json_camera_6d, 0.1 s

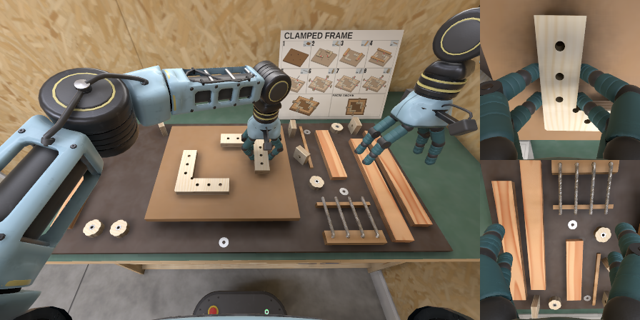R 336 -13 431, 0 77 64, -100 0 0, 112, tips 19 -66 131, 19 66 131, -19 66 131, -19 -66 131. L 60 -25 583, 0 60 80, -100 1 0, 33, tips 19 24 130, 19 -25 131, -19 -25 131, -19 24 130. Base. Head 0 52. Camera 528, 0 -61 -79
{"right": {"position": [0.336, -0.013, 0.431], "rotation": [0.001, 0.643, -0.766, -1.000, 0.001, 0.000], "gripper": 0.112, "thumb": [0.019, -0.066, 0.131], "index": [0.019, 0.066, 0.131], "middle": [-0.019, 0.066, 0.131], "ring": [-0.019, -0.066, 0.131]}, "left": {"position": [0.060, -0.025, 0.583], "rotation": [0.007, 0.798, -0.603, -1.000, 0.005, -0.005], "gripper": 0.033, "thumb": [0.019, 0.024, 0.130], "index": [0.019, -0.025, 0.131], "middle": [-0.019, -0.025, 0.131], "ring": [-0.019, 0.024, 0.130]}, "base": [0.000, 0.000, 0.000], "head": [-0.001, 0.907]}

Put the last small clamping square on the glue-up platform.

{"right": {"position": [0.336, -0.013, 0.431], "rotation": [0.001, 0.643, -0.766, -1.000, 0.002, 0.001], "gripper": 0.112, "thumb": [0.019, -0.066, 0.131], "index": [0.019, 0.066, 0.131], "middle": [-0.019, 0.066, 0.131], "ring": [-0.019, -0.066, 0.131]}, "left": {"position": [0.060, -0.022, 0.588], "rotation": [0.007, 0.798, -0.602, -1.000, 0.006, -0.004], "gripper": 0.019, "thumb": [0.019, 0.004, 0.123], "index": [0.019, 0.008, 0.116], "middle": [-0.019, 0.007, 0.117], "ring": [-0.019, -0.007, 0.117]}, "base": [0.000, 0.000, 0.000], "head": [0.001, 0.908]}
